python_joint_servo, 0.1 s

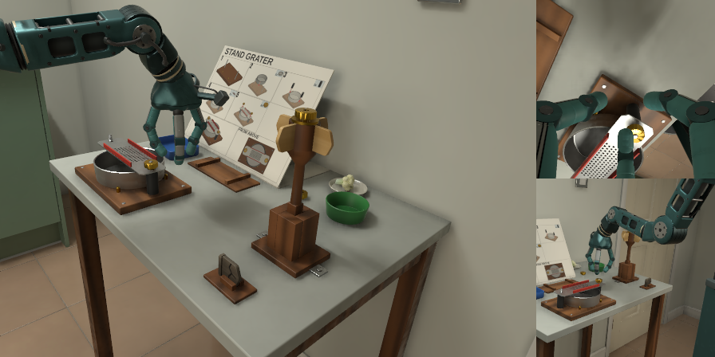R joints -13 18 80 12 -60 162, 535 128 113, 0 0 -100, -88 -48 0, 45, tips 0 -31 153, 26 15 152, -27 15 152. Torso joints 798. Base. Camera 455 -629 411, 31 85 -42, 95 -31 7
arm.servo_j([-0.232, 0.318, 1.404, 0.201, -1.052, 2.834])
arm.gripper.move(0.045)
arm.move_thumb(0.000, -0.031, 0.153)
arm.move_index(0.026, 0.015, 0.152)
arm.move_middle(-0.027, 0.015, 0.152)
torso.move(0.798)
base.move(0.000, 0.000, 0.000)

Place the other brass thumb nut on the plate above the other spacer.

arm.servo_j([-0.169, 0.377, 1.217, 0.246, -0.935, 2.757])
arm.move_index(0.027, 0.015, 0.152)
